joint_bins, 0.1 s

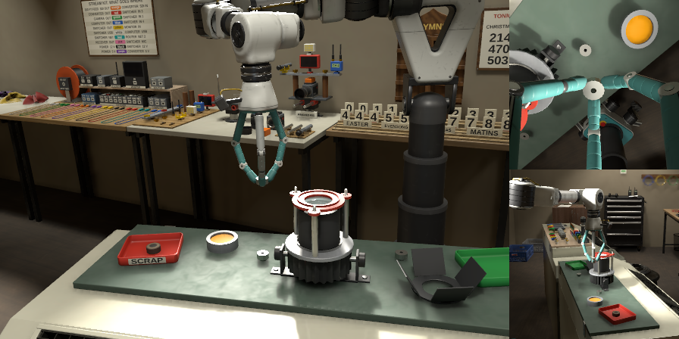R joints 69 79 -76 118 83 -85 -150, 460 -440 1031, 0 0 -100, -99 -14 0, 19, tips 0 -16 198, 13 8 199, -14 8 199. Torso joints 498. Base. Camera 1385 -335 1364, -94 -12 -32, -11 99 -5

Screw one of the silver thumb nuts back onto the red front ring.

135 121 125 126 130 124 118 5 128 128 128 128 128 128 128 128 128 127 128 128 128
